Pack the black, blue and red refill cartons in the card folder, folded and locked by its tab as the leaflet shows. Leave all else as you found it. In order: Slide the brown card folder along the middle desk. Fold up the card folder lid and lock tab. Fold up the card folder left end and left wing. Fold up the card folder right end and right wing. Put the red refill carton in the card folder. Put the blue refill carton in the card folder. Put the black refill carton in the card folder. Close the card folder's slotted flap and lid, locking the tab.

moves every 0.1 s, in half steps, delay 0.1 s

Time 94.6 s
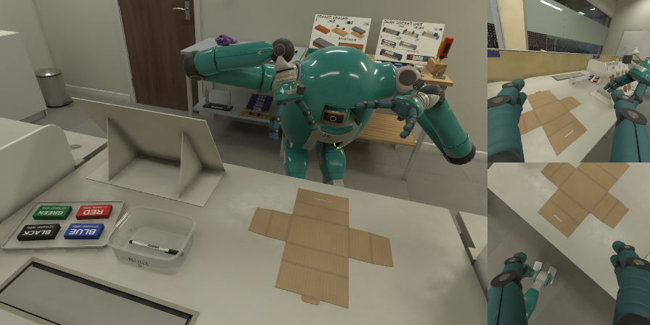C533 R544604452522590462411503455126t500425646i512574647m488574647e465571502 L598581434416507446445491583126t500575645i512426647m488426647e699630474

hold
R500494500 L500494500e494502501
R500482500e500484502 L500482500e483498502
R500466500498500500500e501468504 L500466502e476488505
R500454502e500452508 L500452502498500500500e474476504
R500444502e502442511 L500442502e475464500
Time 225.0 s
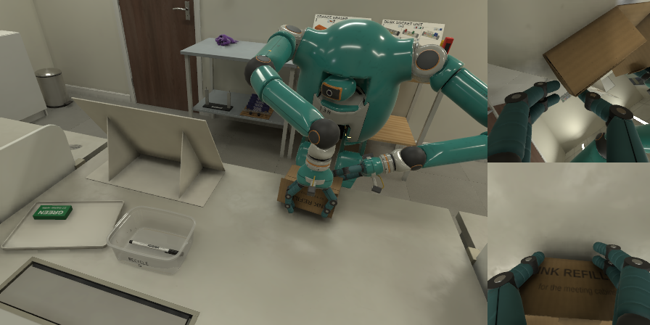C533 R552638404500600499404500527074t500454645i512545647m488545647e516565468 L578637440408539509467438429026t500522646i512479646m488479646e702592439

R505478522498478483500t500500501
R504488519497474477500
R502492519497472477500
R503494521499470477500
R506494526501470480500
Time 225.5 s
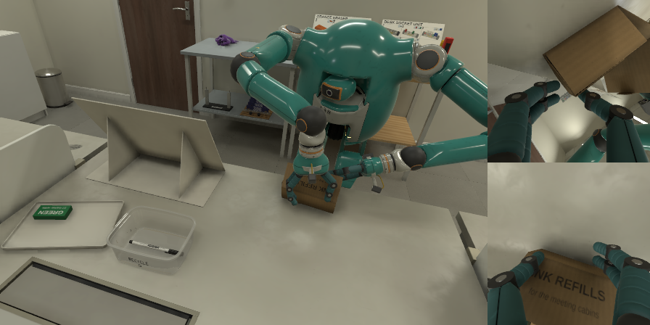C533 R554633410517599499402517506074t500453646i512545647m488545647e505564473 L578637440408539509467438429026t500522646i512479646m488479646e702592439

R507494530502470482500 Lt500498499
R507492530501468486500e480502514
R508496528501472488500e486500509
R507500524502478492500
R503502513501488496500t500500499
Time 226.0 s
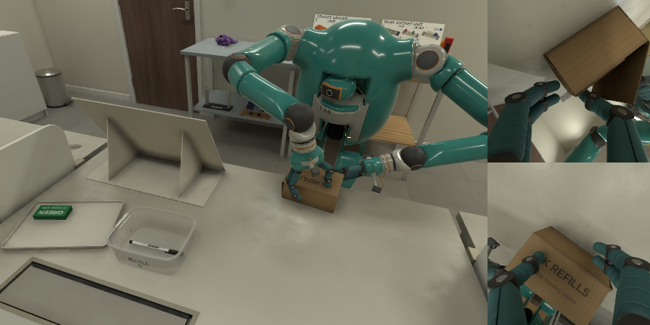C533 R556631418531595506407531480074t500454646i512545647m488545647e499565477 L578637440408539509467438429027t500522645i512479646m488479646e702592439

R501500504500496498500
hold
hold
hold
R502506500500496500500
R502508498500494500500
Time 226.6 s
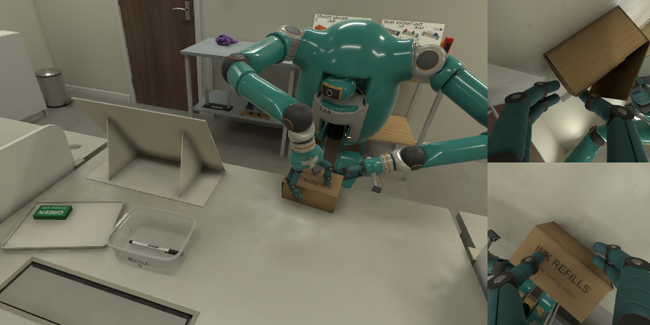C533 R557631420532595507408533477074t500454645i512545647m488545647e498566478 L578637440408539509467438429027t500522645i512479646m488479646e702592439

R499508494
R494506488500498500500
R496504491t500500501
Rt500501501
hold
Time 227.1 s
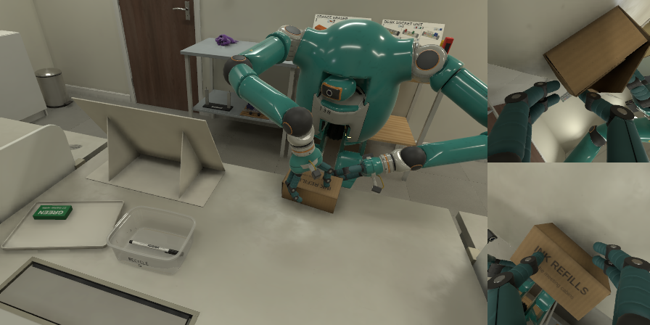C533 R556633418532594509409533474075t500453645i512545647m488545647e500567477 L578637440408539509467438429027t500522645i512479646m488479646e702592439

hold
hold
hold
hold
R500504500500498500500
R500508500500496502500
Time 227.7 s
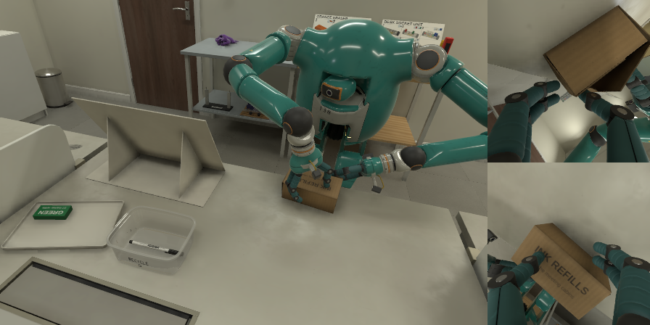C533 R557633418532594508409533474074t500454646i512545647m488545647e500567477 L578637440408539509467438429027t500522645i512479646m488479646e702592439

R502512502
R502510502500498500500
Rt500501499
hold
R500502498 Lt500497500
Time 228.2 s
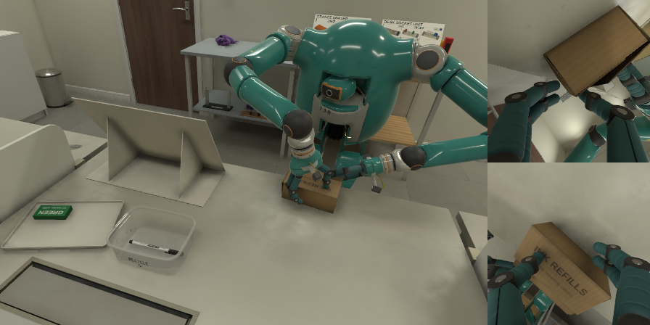C533 R557634419532594509410533472074t500453645i512545647m488545647e500568477 L578637440408539509467438429027t500523645i512479646m488479646e702592439

hold
hold
hold
hold
R500506502t500501501 Lt500497499
R502510502
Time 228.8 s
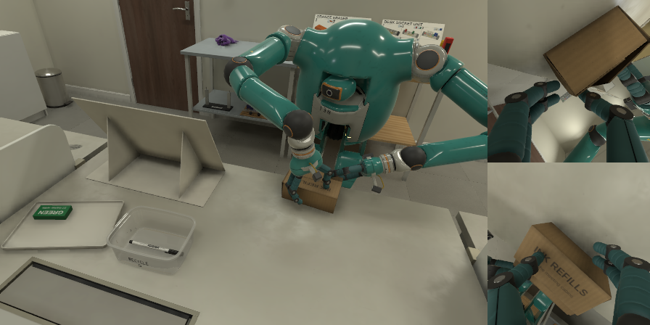C533 R557635419532594509410533472074t500454645i512545647m488545647e500568477 L578637440408539509467438429026t500522646i512479646m488479646e703592439

R500510502
R500506500
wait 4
Rt500503500
hold
hold
R499490496
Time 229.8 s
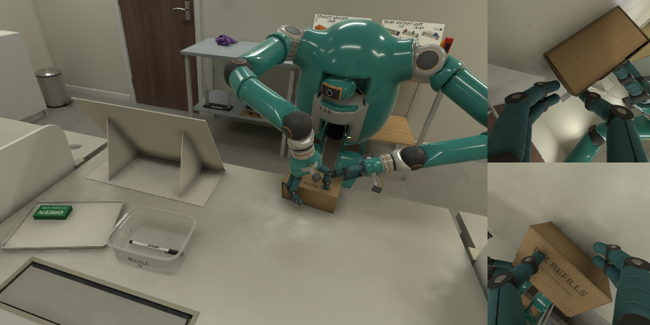C533 R557635419532594509410533472075t500453645i512545647m488545647e500569477 L578637440408539509467438429027t500522646i512479646m488479646e702592439

R495474493
R489450493 L501498504
R482432498t500499500 L508486508t500501499i500496500m500496500
R475418500 L533466524t500512499i500487500m500487500
R477418501 L558450534t500514500
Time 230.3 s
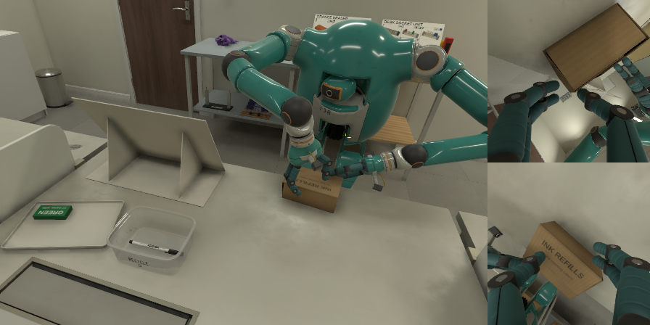C533 R554624418531595509410532472073t500455646i512545647m488545647e498564477 L579635441409539509466438429029t500522645i512477647m488477646e704592440

R485448503t500499500 L559454530i500491500
R496484501 L547464517
L541472509e528434511
L536474504e532460524
L521484505e522486521
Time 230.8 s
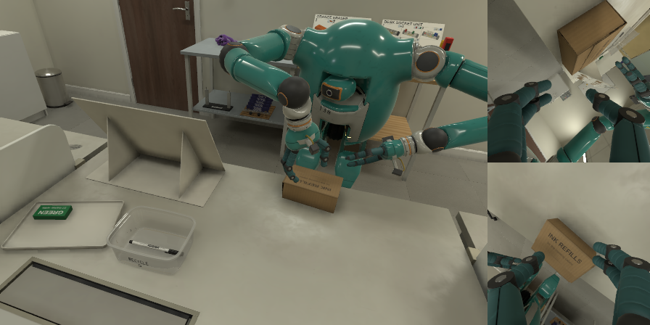C533 R551614418531595509410532472074t500454646i512545647m488545647e497558478 L594624446409540509466438429052t500535645i512466647m488466646e715575445

Le510502510
hold
hold
L500500500
hold
